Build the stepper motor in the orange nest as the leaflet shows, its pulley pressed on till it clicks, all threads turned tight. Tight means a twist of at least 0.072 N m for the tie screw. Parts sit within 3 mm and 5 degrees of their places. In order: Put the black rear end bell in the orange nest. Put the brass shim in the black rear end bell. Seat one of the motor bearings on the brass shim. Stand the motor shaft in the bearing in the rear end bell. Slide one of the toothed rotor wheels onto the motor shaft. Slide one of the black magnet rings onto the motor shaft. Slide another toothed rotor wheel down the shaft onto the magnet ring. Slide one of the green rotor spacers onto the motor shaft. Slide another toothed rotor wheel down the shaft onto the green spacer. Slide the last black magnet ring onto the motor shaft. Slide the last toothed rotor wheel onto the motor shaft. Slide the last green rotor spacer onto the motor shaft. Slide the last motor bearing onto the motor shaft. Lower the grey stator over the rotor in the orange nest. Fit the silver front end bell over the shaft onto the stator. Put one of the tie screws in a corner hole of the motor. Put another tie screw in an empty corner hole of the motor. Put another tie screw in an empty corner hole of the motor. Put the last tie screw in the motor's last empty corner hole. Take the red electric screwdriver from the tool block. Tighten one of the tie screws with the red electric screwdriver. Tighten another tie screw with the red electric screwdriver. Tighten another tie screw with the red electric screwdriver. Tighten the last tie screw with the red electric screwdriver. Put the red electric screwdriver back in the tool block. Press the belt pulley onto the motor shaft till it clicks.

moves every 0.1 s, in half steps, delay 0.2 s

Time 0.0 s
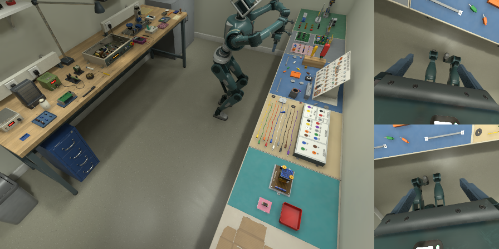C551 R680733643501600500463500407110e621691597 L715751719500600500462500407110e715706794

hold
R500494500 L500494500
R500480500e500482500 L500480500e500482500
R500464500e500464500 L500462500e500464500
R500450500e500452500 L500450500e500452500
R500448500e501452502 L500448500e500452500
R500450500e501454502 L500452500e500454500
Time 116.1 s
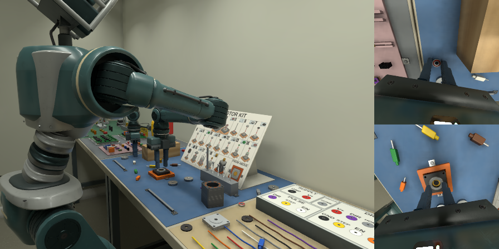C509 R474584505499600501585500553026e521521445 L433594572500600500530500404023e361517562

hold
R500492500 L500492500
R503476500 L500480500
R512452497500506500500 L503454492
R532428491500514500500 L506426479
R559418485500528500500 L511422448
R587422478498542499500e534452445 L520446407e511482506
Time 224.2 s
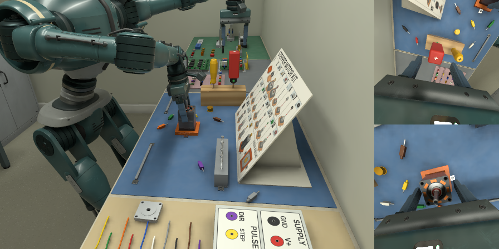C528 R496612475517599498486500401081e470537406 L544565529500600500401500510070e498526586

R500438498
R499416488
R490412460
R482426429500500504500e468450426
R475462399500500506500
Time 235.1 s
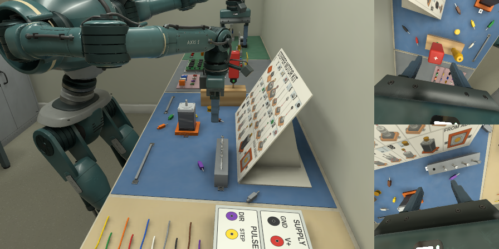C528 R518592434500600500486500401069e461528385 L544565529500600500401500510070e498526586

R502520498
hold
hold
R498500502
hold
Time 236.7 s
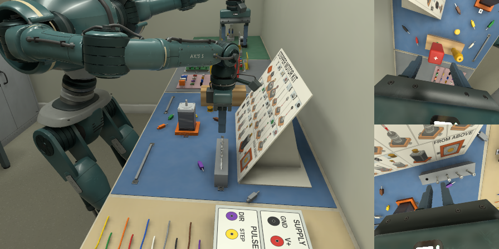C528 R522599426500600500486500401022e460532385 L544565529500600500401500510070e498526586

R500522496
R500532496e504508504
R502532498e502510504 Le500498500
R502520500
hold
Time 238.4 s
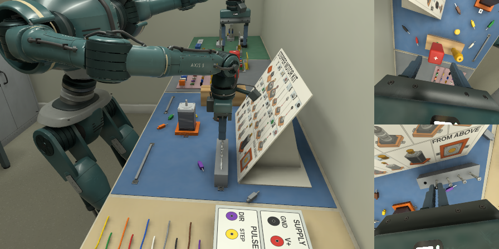C528 R523606425500600500486500401008e461535386 L544565529500600500401500510070e498526586

R500422500
R495408518
R483410549e505450512
R470426582e511450525
R462446606
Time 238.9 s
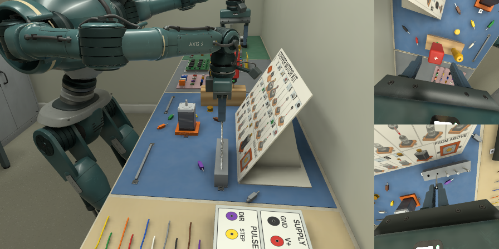C528 R522591426500600500486500401008e460528384 L544565529500600500401500510070e498526586

R458464618
R456468620
R456468620
R456468620e524474571
R460480612
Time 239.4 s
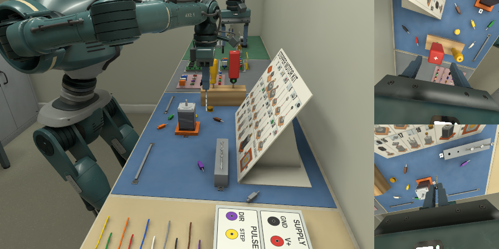C528 R511577456500600499486499401008e465519395 L544565529500600500401500510070e498525586

R467500596
R478518567
R490530533
R496526508
hold
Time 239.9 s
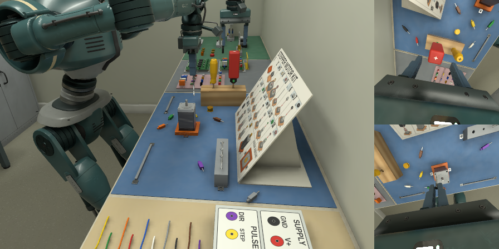C528 R503576480499600499486499401008e470516412 L544565529500600500401500510070e498526586

R500504498
hold
hold
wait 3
R500510500
R500522502
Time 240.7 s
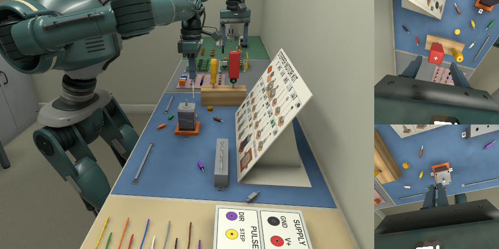C528 R502578480500600500487500401008e471518412 L544565529500600500401500510070e498526586

R498526502
R500522500
R500524500
R500532500
R500544500
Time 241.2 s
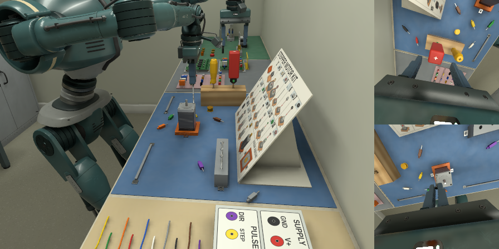C528 R502583480500600500487500401008e471521412 L544565529500600500401500510070e498526586

R500552500e502518502
R500558500
R498556500
R498544500
R500528500
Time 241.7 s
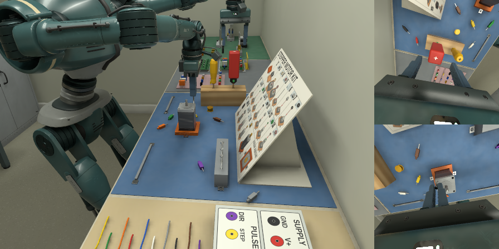C528 R502596480499600500486500401008e472526413 L544565529500600500401500510070e498525586

hold
R500504500
hold
hold
R500500500500500500514
hold
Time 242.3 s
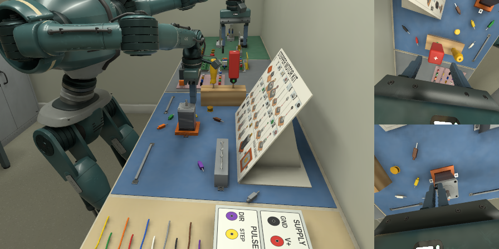C528 R502601480500600500486500401008e472530413 L544565529500600500401500510070e498525586

hold
hold
R500492500
R500478498
R505458486
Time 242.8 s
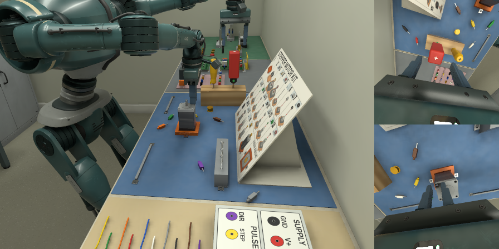C528 R502601480500600500486500401022e472530413 L544565529500600500401500510070e498525586

R512440463
R520446433
R529474402
R534498386e472496423
R536506382e470498429
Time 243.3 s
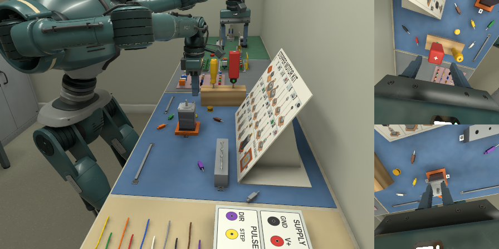C528 R505590470500600500486500401022e470524407 L544565529500600500401500510070e498525586

R536504382e471500437
R536504382e469504442
R536504382e469506448
R536506382e472506455
R530514394
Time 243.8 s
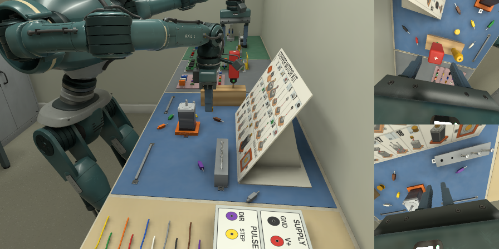C528 R515591440500600500486500401022e462524389 L544565529500600500401500510070e498526586

R524532417
R515540447
R507536476
R502524494500500500500
hold
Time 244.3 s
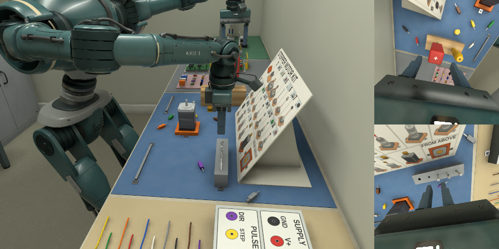C528 R521596418500600500486500401022e457528381 L544565529500600500401500510070e498526586

hold
R500500502
hold
hold
hold
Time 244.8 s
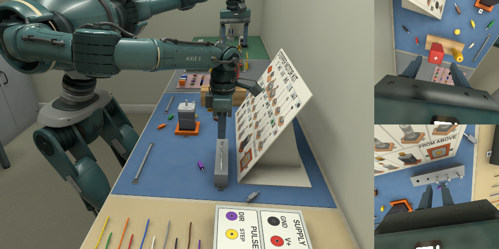C528 R521599418500600500486500401022e457530381 L544565529500600500401500510070e498526586

R502516498
R502530496
R502534496
R502526498
R500516500
hold
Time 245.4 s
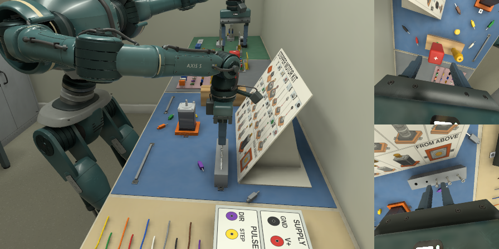C528 R522605417500600500486500401022e458533381 L544565529500600500401500510070e498526586

hold
hold
R500500498500500500478
hold
R500500500
hold
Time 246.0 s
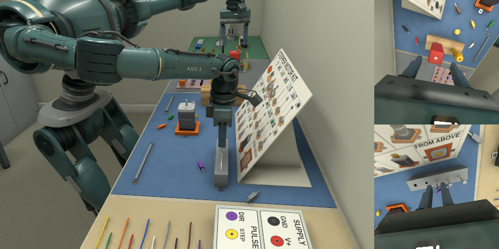C528 R522606417500600500486500401021e458534381 L544565529500600500401500510070e498526586

hold
hold
R500490500
R500474500
R500446500e496466496
R500420502
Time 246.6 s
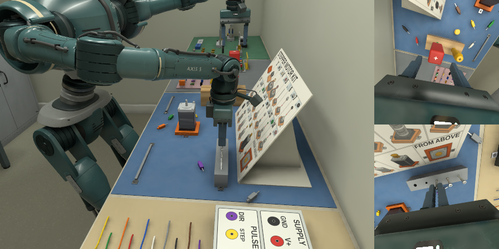C528 R522606417500600500486500401008e458534381 L544565529500600500401500510070e498526586

R491406520
R477410553
R462426584
R451444605e513462525
R446460615e520464537
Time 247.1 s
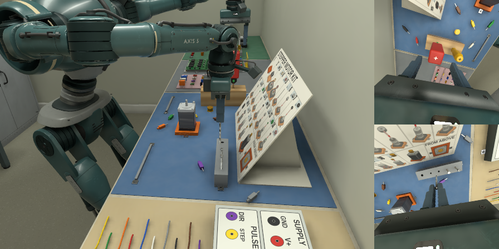C528 R519586422500600500486500401008e457524381 L544565529500600500401500510070e498526586

R444466619
R444466619
R444464619500500500500
R444466617
R446466619e524468575
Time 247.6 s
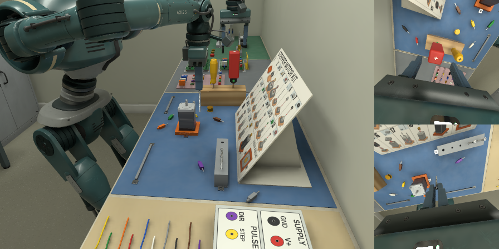C528 R507576448500600500487500401008e462515390 L544565529500600500401500510070e498526586

R451488605
R462528582
R475554551
R489550523
R498530504
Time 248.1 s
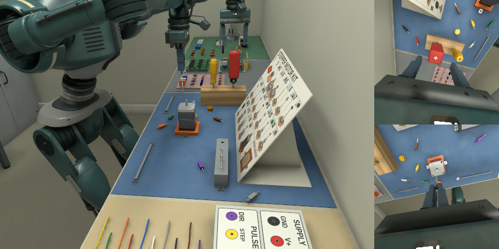C528 R492571479500600499487499401008e468511408 L544565529500600500401500510070e498525586

R500514500
hold
hold
hold
hold
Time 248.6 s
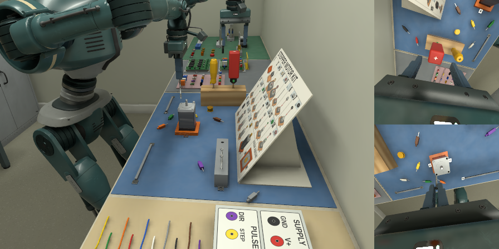C528 R491579482499600500487500401008e469514410 L544565529500600500401500510070e498525586

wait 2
R500512498
R500522498
R500526498
R500522500
R500524500
R500530500
R500542500e504518506
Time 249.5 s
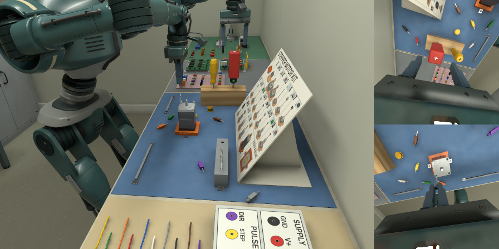C528 R491583481499600500487500401008e470517410 L544565529500600500401500510070e498525586

R500554500e504520506
R500558500
R500556500
R500544500
R498528500
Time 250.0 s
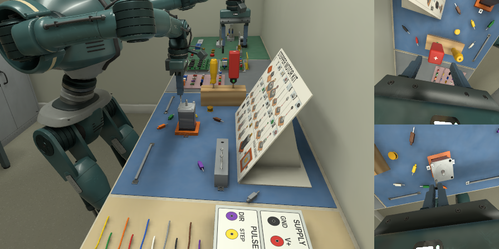C528 R491595481499600500487500401008e471522411 L544565529500600500401500510070e498525586

R500512500
R500504500
hold
hold
R500500500500500500514
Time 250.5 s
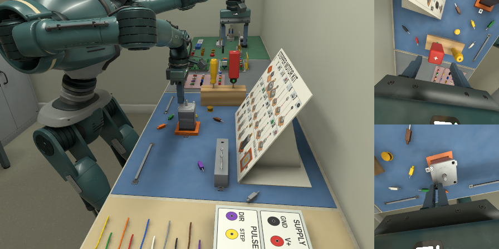C528 R491602481499600500486500401008e472526412 L544565529500600500401500510070e498525586

hold
hold
hold
R500496500
R500484500
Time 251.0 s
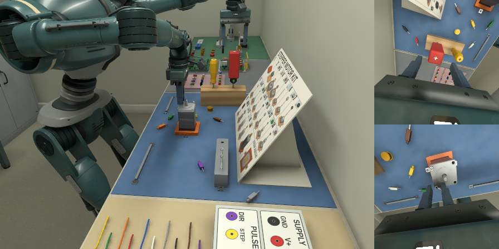C528 R491602481499600500486500401022e472526412 L544565529500600500401500510070e498525586

R502468496
R511450477
R519442451
R532458420
R541484398e472490425
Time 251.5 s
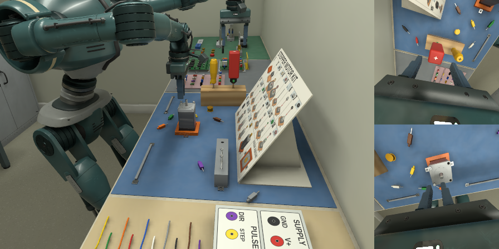C528 R492594478500600500487500401022e471523410 L544565529500600500401500510070e498525586

R546502387e468496426
R546504385
R546504385
R546504385
R546504385
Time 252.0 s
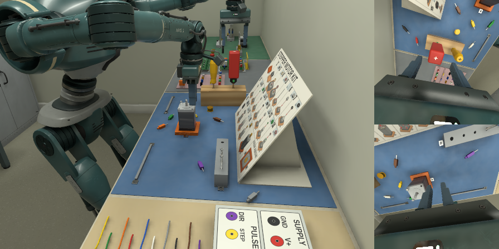C528 R503590451500600500487500401022e463520392 L544565529500600500401500510070e498526586

R546502385
R546502387e476506467
R544506392500500500500e483506477
R535522410
R525538435
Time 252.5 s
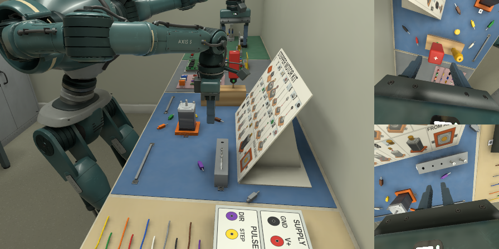C528 R515591422500600500487500401022e456523379 L544565529500600500401500510070e498525586

R514538465
R505530488
R502516500
hold
R500502500
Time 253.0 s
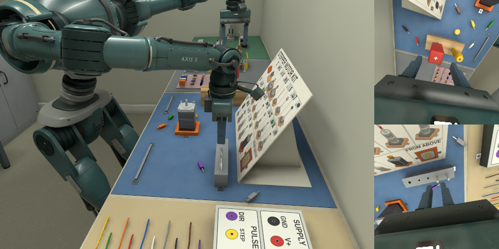C528 R520598410500600500487500401022e454528377 L544565529500600500401500510070e498525586

hold
hold
hold
R500514496
R502530494
R502536494
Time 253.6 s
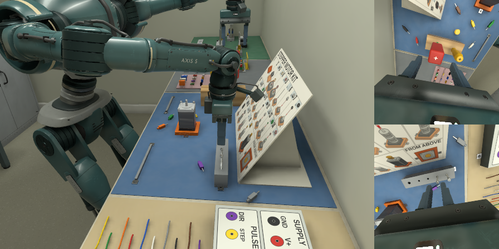C528 R520599410500600500487500401022e454528377 L544565529500600500401500510070e498525586

R502528498
R500514500
hold
R500500500
hold
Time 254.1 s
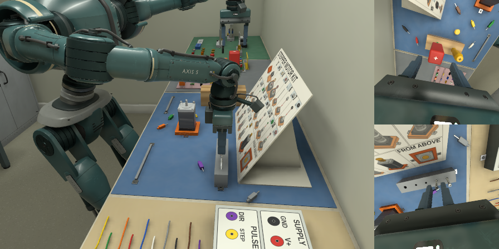C528 R520606409500600500486500401022e455532378 L544565529500600500401500510070e498525586

R500500500500500500478
hold
hold
hold
hold
hold
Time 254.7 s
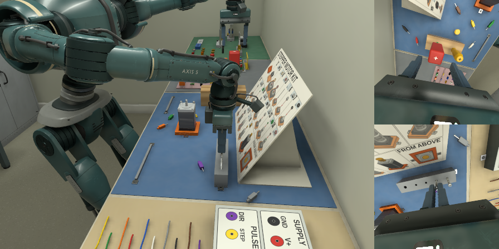C528 R520606409500600500487500401008e455532378 L544565529500600500401500510070e498525586

R500498500
R500486500
R500468500
R500444500e498464498
R500424504
R493410522
R484412547
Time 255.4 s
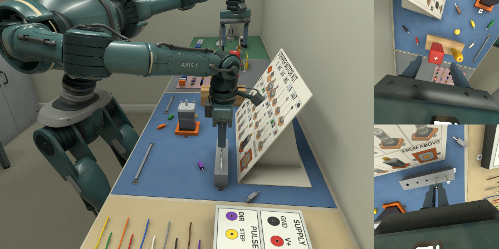C528 R520600409500600500486500401008e454529377 L544565529500600500401500510070e498525586

R476432577
R467458600e515470525
R464472612e522472535
R464474614e524474541
R464474614e526476547
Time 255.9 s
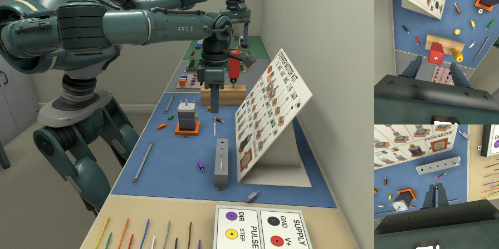C528 R515581424500600500487500401008e455518380 L544565529500600500401500510070e498525586

R462474614
R464472614
R464476610500500500500
R469496592
R476518569
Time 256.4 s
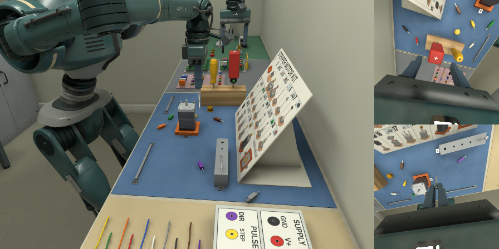C528 R506574453500600500487500401008e462512393 L544565529500600500401500510070e498525586

R488530537
R497528514e505506510
R500518502
hold
hold
